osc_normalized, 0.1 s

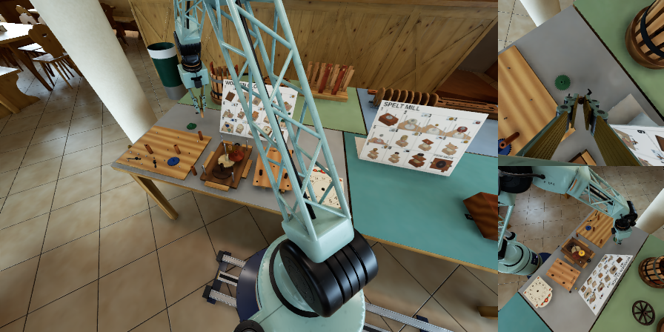R 959 -22 133, 20 -1 -98, -1 -100 0, 14. Base. Head -30 50. Camera 47 172 671, 55 -32 -77, -50 -87 0

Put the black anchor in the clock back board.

[-0.060, -0.019, 0.011, 0.000, 0.001, 0.113, 0.91, 0.000, 0.000, 0.000, 0.000, 0.000]
